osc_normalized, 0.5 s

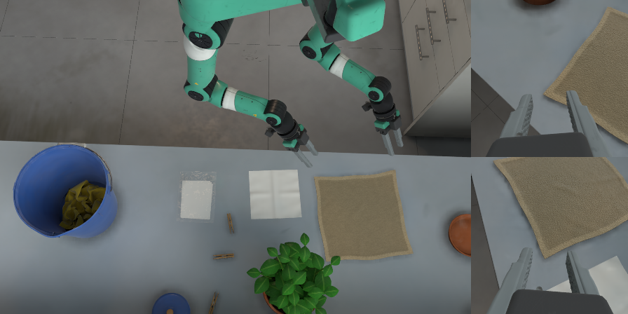R 221 74 147, 46 47 -76, 74 -67 3, 38. L 258 361 147, 58 28 -76, 47 -88 3, 38. Base. Camera 644 -316 1491, -34 10 -93, 26 97 1

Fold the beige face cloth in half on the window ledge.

[0.000, 0.000, -0.274, 0.000, 0.000, 0.000, 0.05, 0.001, 0.000, -0.274, 0.000, 0.000, 0.000, 0.05, 0.000, 0.000, 0.000]
